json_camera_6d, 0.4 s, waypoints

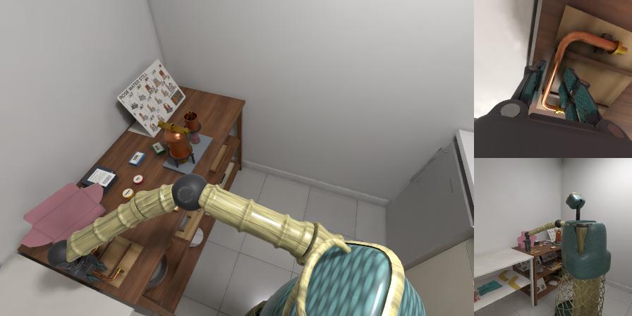R -569 460 991, 2 63 78, 36 -73 58, 36. Base. Camera 1091, -1 -62 -78
{"arm": {"position": [-0.569, 0.460, 0.991], "rotation": [-0.931, -0.273, 0.242, 0.364, -0.730, 0.579], "gripper": 0.036}, "base": [0.000, 0.000, 0.000]}

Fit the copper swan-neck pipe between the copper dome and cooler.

{"arm": {"position": [-0.569, 0.465, 0.995], "rotation": [-0.931, -0.273, 0.241, 0.364, -0.730, 0.579], "gripper": 0.036}, "base": [0.000, 0.000, 0.000]}
